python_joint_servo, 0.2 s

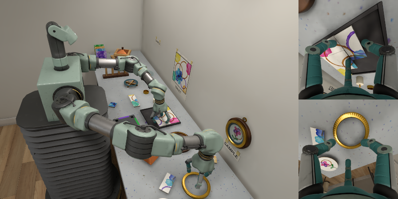R joints 103 53 -121 62 -100 90 -142, 555 -502 96, 0 0 -100, 50 -87 0, 72, tips 0 -44 147, 38 22 147, -38 22 147. L joints 85 5 -99 78 -131 93 -127, 557 -29 30, 17 2 -99, -98 -10 -17, 69, tips 0 45 147, 36 -21 146, -36 -21 146. Torso joints 331. Base. Camera 155 -910 876, 27 77 -59, 96 -29 6
right.servo_j([1.802, 0.928, -2.115, 1.080, -1.738, 1.578, -2.483])
right.gripper.move(0.072)
right.move_thumb(0.000, -0.044, 0.147)
right.move_index(0.038, 0.022, 0.147)
right.move_middle(-0.038, 0.022, 0.147)
left.servo_j([1.484, 0.094, -1.734, 1.365, -2.283, 1.619, -2.210])
left.gripper.move(0.069)
left.move_thumb(0.000, 0.045, 0.147)
left.move_index(0.036, -0.021, 0.146)
left.move_middle(-0.036, -0.021, 0.146)
torso.move(0.331)
base.move(0.000, 0.000, 0.000)

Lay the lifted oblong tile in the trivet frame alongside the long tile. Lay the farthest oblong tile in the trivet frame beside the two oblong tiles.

right.move_middle(-0.039, 0.022, 0.147)
left.servo_j([1.486, 0.098, -1.735, 1.387, -2.288, 1.623, -2.193])
left.gripper.move(0.070)
